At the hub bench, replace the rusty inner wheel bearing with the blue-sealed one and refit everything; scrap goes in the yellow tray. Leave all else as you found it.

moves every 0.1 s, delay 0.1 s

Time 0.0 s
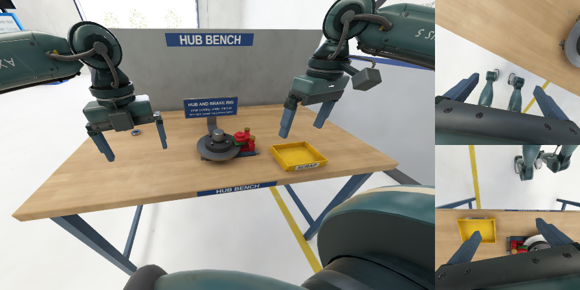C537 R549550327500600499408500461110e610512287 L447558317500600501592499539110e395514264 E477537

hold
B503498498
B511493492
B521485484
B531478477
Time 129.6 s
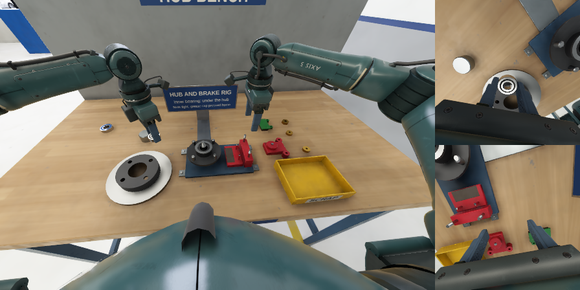C546 R525579351500600501492499600078e586531307 L445580334500600500566500425036e388529286 E495546

R457488473 L450516510e481506481
R457488473 L450517509e484506483
R456489473 L451517509
R456489473 L451516509
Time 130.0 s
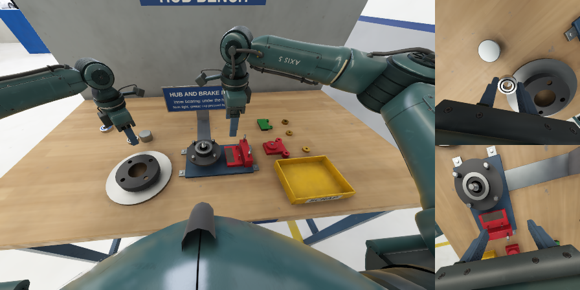C546 R504573338500600501492500600078e575528311 L420588338500600500566500425036e379532277 E495546

R458491474 L454517508
R465504478 L469520505
R474518483 L486523503
R486523491499499501500 L496518502
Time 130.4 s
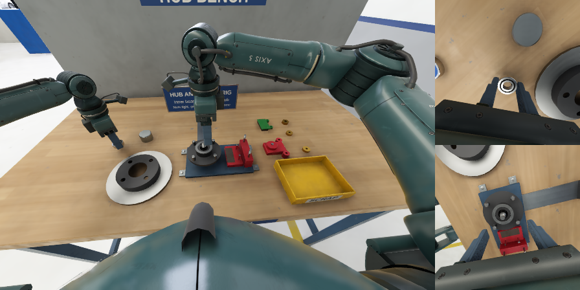C546 R488572328501600501492499600078e562526314 L404595341501600500566500425036e375536272 E495546

R495519497 L500511500
R500511499 L500504500
L500501500500500500516
hold
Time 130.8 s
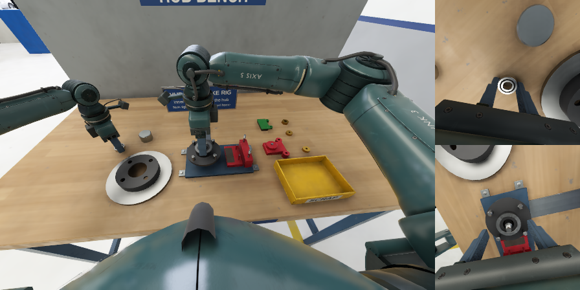C546 R485580325500600500491500600078e559530315 L403601342500600500566500425036e375539273 E495546

hold
hold
hold
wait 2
R500506501
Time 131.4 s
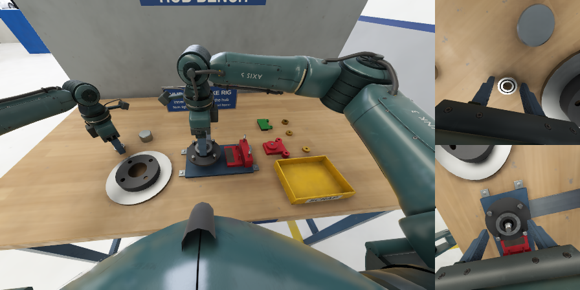C546 R485580325500600500491500600078e559530315 L403601342500600500566500425052e375539273 E495546

R500512501500499500489
R500515501
R500515500
R500514500
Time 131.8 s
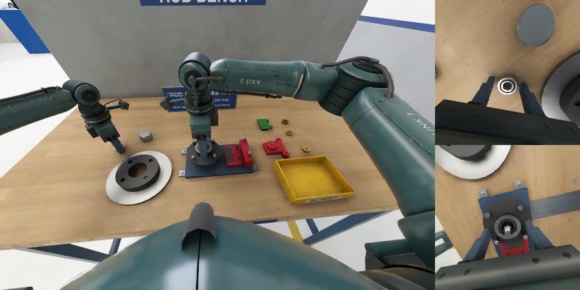C546 R485584326500600500490500600067e559532315 L403601342500600500566500425052e375539273 E495546

R500511500
R500506500
R500502500
hold
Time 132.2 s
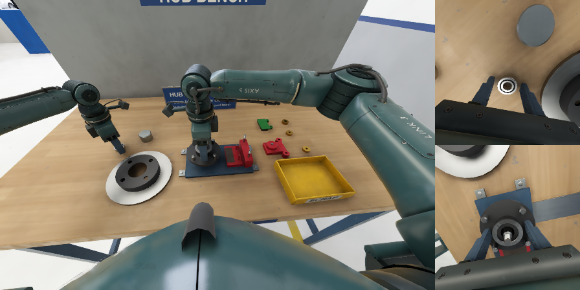C546 R485588326500600500490500599067e559534315 L403601342500600500566500425052e375539272 E495546

R500500500501500500477
hold
hold
hold
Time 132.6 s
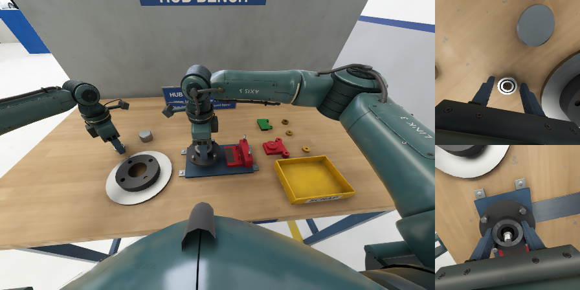C546 R485589326500600500490500599055e559534315 L403601342500600500566500425052e375539273 E495546

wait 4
R500495500
R500490500 L500499500
R500484500 L501491499
R500478499500500500500 L505480498
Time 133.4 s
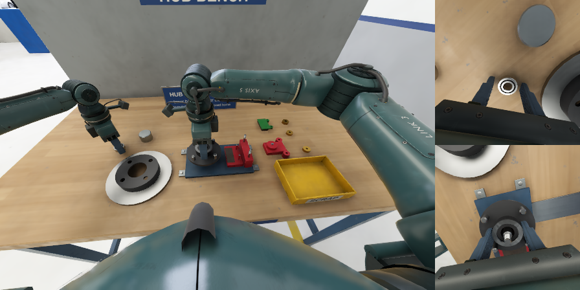C546 R485588325500600500490500599055e559534315 L403601341500600500566500425052e375539272 E495546

R500471499 L517473496
R500469499 L531472494500500500519e505486506
R500464500 L543478493e509487511
R502461500 L550484491e512491514
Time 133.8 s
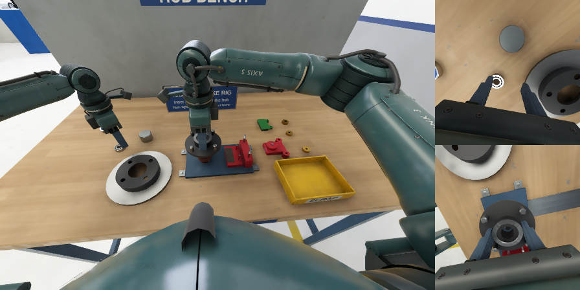C546 R485576325500600500490500599055e559529314 L413589340500600500566500425061e376535273 E495546

R512465500e509480495 L553487490
R523472500 L553487490
R537485500 L553486490
R547498500 L553487490
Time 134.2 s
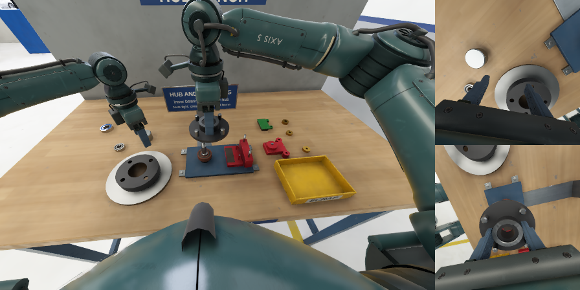C546 R492562326500600500490500599055e563521313 L436583335500600500566500425071e382530281 E495546

R552503500 L553487491
R552504500 L552487491e529490521
R551504500 L552486490e532488520
R551504500 L552487490e534491519
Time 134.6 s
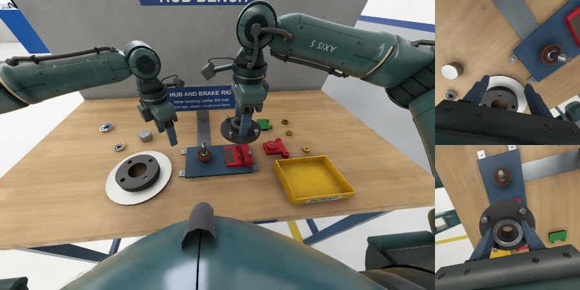C546 R514565326500600500490500599055e583524307 L459578331500600500566500425071e394527290 E495546

R551504500 L552489490e537492518
R551504500 L550495491e538493516
R548503500 L537513493
R543503500 L521531496
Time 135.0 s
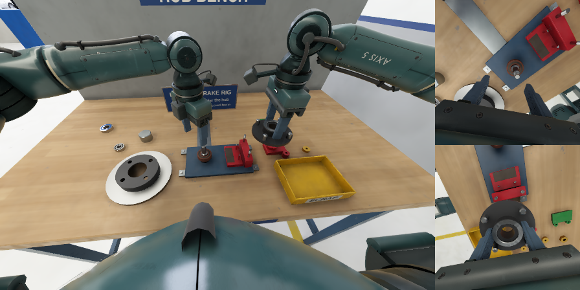C546 R534567326500600500490500599055e602528297 L479574328500600500566500425071e410523298 E495546

R532501501 L508533498
R521500500 L502523499
R510499499 L500511500
L499504499
